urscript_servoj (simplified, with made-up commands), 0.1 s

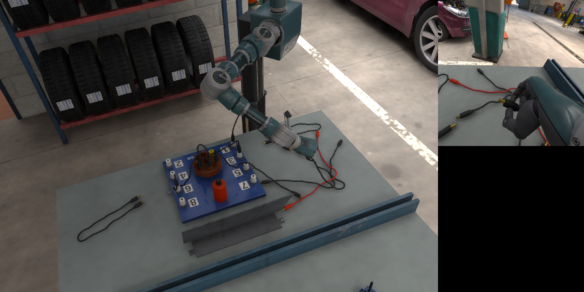R joints 60 91 -95 104 135 -34 -44, 380 -328 118, -21 37 -91, 89 46 -1, 3, tips 18 32 107, 18 56 109, 6 45 63, -10 43 56, -22 42 51. Torso joints 860. Base. Camera 865 -1444 1283, -48 55 -68, 80 59 -9
servoj([1.0559, 1.5912, -1.6558, 1.8102, 2.3547, -0.5980, -0.7617])
rq_move(246)
set_thumb([0.018, 0.032, 0.107])
set_index([0.018, 0.056, 0.109])
set_middle([0.006, 0.045, 0.063])
set_ring([-0.010, 0.043, 0.056])
set_little([-0.022, 0.042, 0.051])
set_torso([0.860])
set_base([0.000, 0.000, 0.0000])

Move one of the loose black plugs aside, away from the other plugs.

servoj([1.0762, 1.5890, -1.6051, 1.7983, 2.2130, -0.5362, -0.4786])
rq_move(255)
set_thumb([0.020, 0.049, 0.097])
set_index([0.023, 0.036, 0.096])
set_middle([0.006, 0.044, 0.063])
set_little([-0.021, 0.042, 0.051])
set_base([0.000, 0.000, 0.0003])
